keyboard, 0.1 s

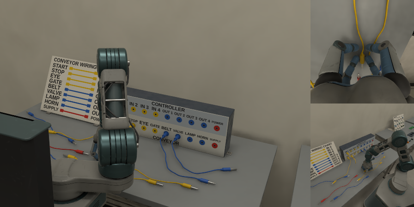R -163 805 1308, 0 100 0, -94 0 -35, 33, tips 0 -26 157, 26 0 158, 0 26 157, -27 0 157. Base. Camera 1625, 2 38 92, 100 -5 0

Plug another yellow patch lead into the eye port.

> x5 middle 0 -7 1 ring 7 0 1
